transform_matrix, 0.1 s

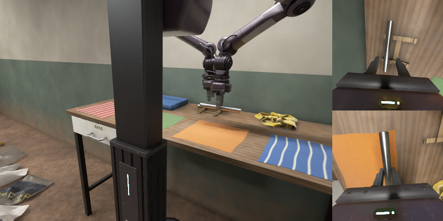R 343 -119 953, 0 1 -100, 100 0 0, 22. L 561 8 946, 26 1 -97, -97 -3 -26, 48. Base. Camera -558 -411 1202, 80 53 -28, 56 -83 0
right matrix: 0.004 1.000 -0.002 0.343 1.000 -0.004 0.005 -0.119 0.005 -0.002 -1.000 0.953; gripper: 0.022
left matrix: 0.028 -0.966 0.258 0.561 -1.000 -0.028 0.006 0.008 0.001 -0.258 -0.966 0.946; gripper: 0.048
base: 0.000 0.000 0.000

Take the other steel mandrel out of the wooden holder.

right matrix: 0.003 1.000 -0.001 0.341 1.000 -0.003 0.004 -0.119 0.004 -0.001 -1.000 0.954; gripper: 0.000
left matrix: 0.006 -0.964 0.266 0.562 -1.000 -0.005 0.006 0.001 -0.004 -0.266 -0.964 0.944; gripper: 0.045
